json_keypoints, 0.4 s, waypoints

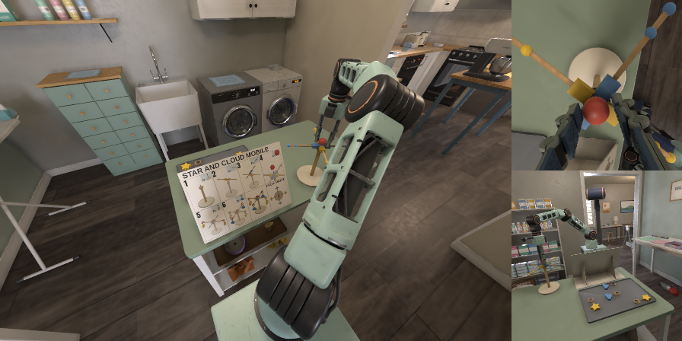R 436 -470 1064, 1 0 -100, -92 -39 -1, 42. Base. Head -27 44. Camera -7 98 1501, 64 -33 -70, -45 -89 0
{"arm": {"points": [435.6, -470.5, 1183.9, 465.1, -458.0, 1064.1, 407.8, -482.7, 1063.7]}, "base": [0.0, 0.0, 0.000], "head": [-0.470, 0.769]}

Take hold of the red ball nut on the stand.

{"arm": {"points": [435.7, -470.5, 1184.0, 452.3, -463.6, 1064.2, 420.9, -477.1, 1063.9]}, "base": [0.1, -0.1, 0.000]}
